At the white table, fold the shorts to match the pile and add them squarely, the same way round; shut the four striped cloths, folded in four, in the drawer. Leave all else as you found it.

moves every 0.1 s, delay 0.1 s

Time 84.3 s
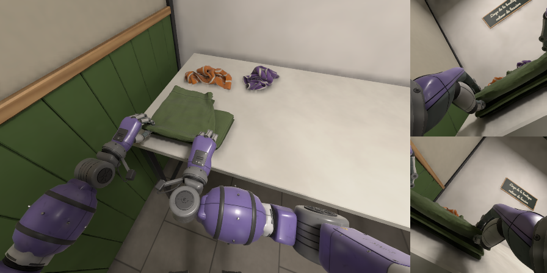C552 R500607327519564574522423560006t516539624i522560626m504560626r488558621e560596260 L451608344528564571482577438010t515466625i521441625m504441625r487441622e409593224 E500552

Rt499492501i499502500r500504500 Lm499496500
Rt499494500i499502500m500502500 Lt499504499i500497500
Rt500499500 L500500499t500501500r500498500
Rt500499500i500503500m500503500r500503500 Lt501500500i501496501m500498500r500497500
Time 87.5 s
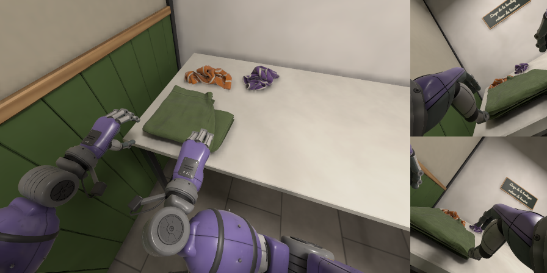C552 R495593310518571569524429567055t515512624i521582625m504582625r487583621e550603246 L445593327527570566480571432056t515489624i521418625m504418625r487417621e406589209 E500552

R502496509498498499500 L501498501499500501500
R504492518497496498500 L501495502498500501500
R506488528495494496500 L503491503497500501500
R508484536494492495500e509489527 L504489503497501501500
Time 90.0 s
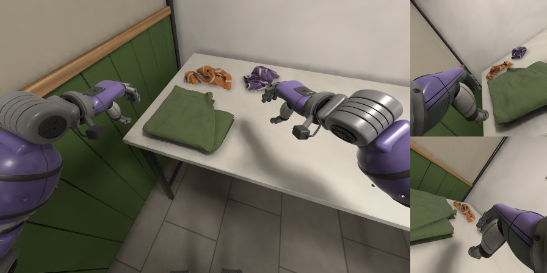C552 R548579336489591541476458587050t515514625i521580625m504580625r488580621e612569246 L447579336510591541477542412050t515486625i521421625m504420625r488420621e404587241 E500552

L501501501 B510487493
B513481490
B516476488
B519472486
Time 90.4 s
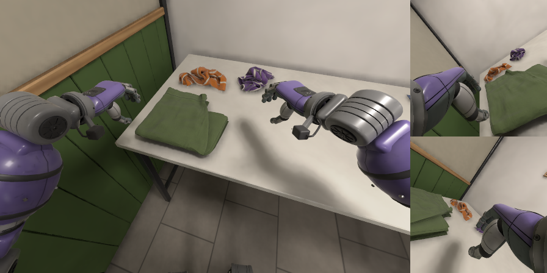C552 R548579336489591541476458587050t515514625i521580625m504580625r488580621e612569246 L447579336511591541477542412050t515486625i521421625m504420625r488420621e405587241 E500552

B521470485
B524466483
B525464482
B525463481
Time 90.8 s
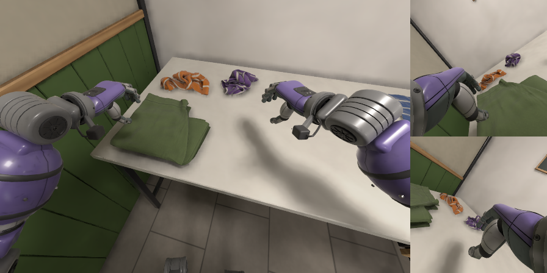C552 R548579336489591541476458587050t515514625i521580625m504580625r488580621e612569246 L447579336511591541477542412050t515486625i521421625m504420625r488420621e405587241 E500552

B525464481
B525464482
B524465483
B522468484
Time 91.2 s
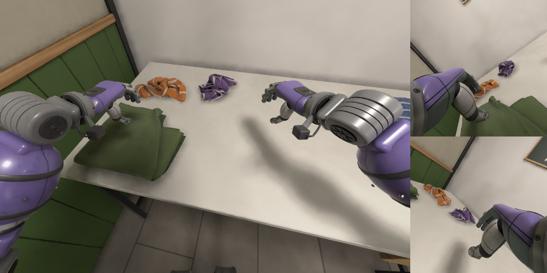C552 R548579336489591541476458587050t515514625i521580625m504580625r488580621e612569246 L447579336510591541477542412050t515486625i521421625m504420625r488420621e405587241 E500552

B520471485
B516476488
B513481490
B510486492
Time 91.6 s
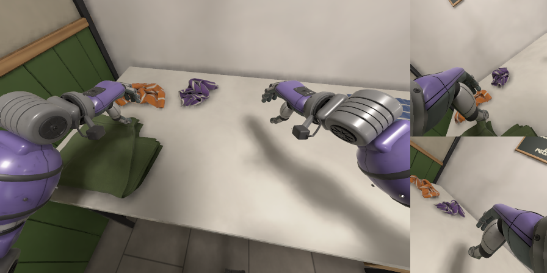C552 R548579336489591541476458587050t515514625i521580625m504580625r488580621e611569246 L447579336510591541477542412050t515486625i521421625m504420625r488420621e404587241 E500552

B507491495
hold
hold
hold
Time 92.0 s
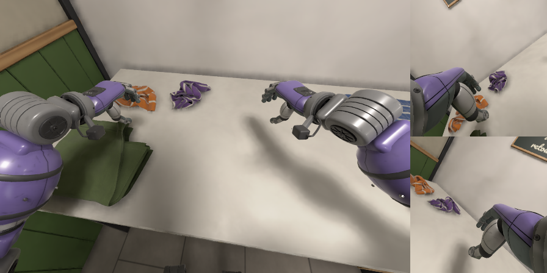C552 R548579336489591541476458588050t515514625i521580625m504580625r488580621e611569246 L446579336510591541477542412050t515486625i521421625m504420625r488420621e404587241 E500552

hold
hold
L502501503501503501500m500501500r500501500
L502502506502507503500t500499500m500501500r500502500
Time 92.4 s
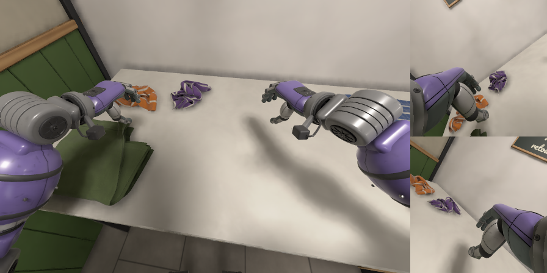C552 R548579336489591541476458587050t515514625i521580625m504580625r488580621e612569246 L447579336510591541477542412050t515486625i521421625m504420625r488420621e404587241 E500552

L503504510502511505500t500494500i500503500m500502500
L505505513503513506500t500498500i500502500m500502500r500502500
L506505515504514506500t500494500i500503500m500502500
L506505514504515506500t501489498i500507499m500504499r500502500
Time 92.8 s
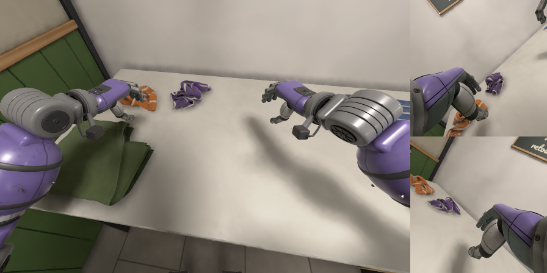C552 R548579336489591541476458587050t515514625i521580625m504580625r488580621e612569246 L448581340511590542462543418045t515482625i521423625m504422625r488422621e402584243 E500552

L506505514504515506500t500498500i500502500m500501500
L505505515504515506500t500503500m500501500r500502500
L506505514504515506500
L505505514504515506500t500502500i500501500m500502500r500502500
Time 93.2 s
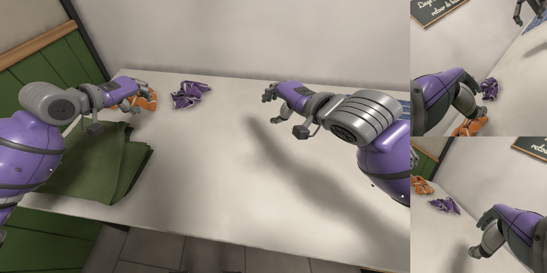C552 R548579336489591541476458587050t515514625i521580625m504580625r488580621e612569246 L451583346512589545440542432038t515478624i521426625m504425625r488424621e399579249 E500552

L505505514503515506500i500501500
L506505514503515506500t500498500i500502500m500502500r500502500
L506505514504515506500t500494500i500503500
L506506514504515507500t500499500i500502500m500502500r500502500
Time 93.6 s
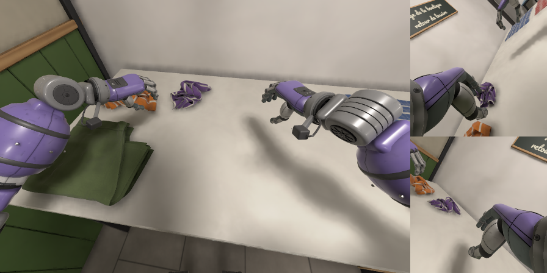C552 R548579336489591541476458587050t515514625i521580625m504580625r488580621e612569246 L453585352514588546423539449038t515480624i521427625m504427625r488426621e399576256 E500552

L506507513504514507500t500496500i500503500
L506508512504514507500t500490498i500506499m500504499r500502500
L506509511505514508500t500498500i500501500m500501500
L506510511505514508500t500495499i500503500m500502500r500502500
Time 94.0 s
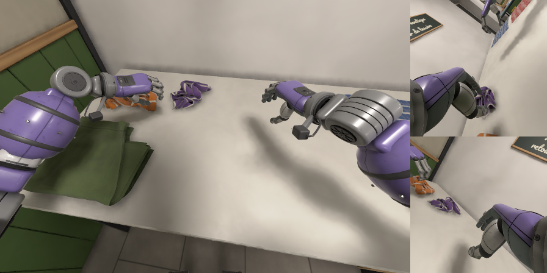C552 R548579336489591541476458587050t515514625i521580625m504580625r488580621e612569246 L456588358515586548410533470029t515474624i521431625m504429625r488428621e403574264 E500552

L506509511504514508500t500505501i500498501m500500501
L506510511504514508500t500503501i500500501m500501501r500502500
L506510511505514508500i500499500m500501500
L506510510505514508500t499500500i500501500m500502500r500502500
